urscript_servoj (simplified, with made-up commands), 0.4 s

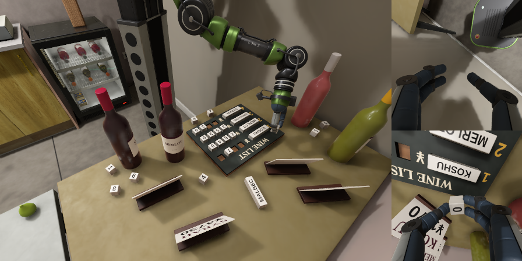R joints -7 21 57 -44 -84 -63, 598 -249 908, 17 -7 -98, 15 99 -5, 20, tips 0 -18 144, 12 19 146, -12 19 146. L joints 7 -60 144 -3 -105 -7, 119 225 1044, 32 0 -95, -95 0 -32, 36, tips 0 27 145, 12 -26 146, -12 -26 146. Torso joints 831. Base. Camera 516 -819 1389, -28 64 -72, 92 40 -1
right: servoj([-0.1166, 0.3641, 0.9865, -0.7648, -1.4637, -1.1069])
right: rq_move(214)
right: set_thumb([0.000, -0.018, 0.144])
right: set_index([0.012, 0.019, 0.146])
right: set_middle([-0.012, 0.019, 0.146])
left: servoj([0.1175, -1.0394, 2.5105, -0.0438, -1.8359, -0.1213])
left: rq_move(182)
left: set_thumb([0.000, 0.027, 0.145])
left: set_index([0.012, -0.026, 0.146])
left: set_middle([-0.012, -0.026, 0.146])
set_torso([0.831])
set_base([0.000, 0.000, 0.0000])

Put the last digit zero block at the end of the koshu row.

right: servoj([0.1366, 0.3732, 0.9872, -0.5984, -1.8420, -0.6752])
right: rq_move(245)
right: set_thumb([0.000, -0.011, 0.142])
right: set_index([0.012, 0.012, 0.144])
right: set_middle([-0.012, 0.012, 0.144])
left: servoj([0.1141, -1.0397, 2.5106, -0.0428, -1.8360, -0.1177])
left: rq_move(183)
left: set_thumb([0.000, 0.026, 0.145])
set_base([0.000, 0.000, 0.0003])
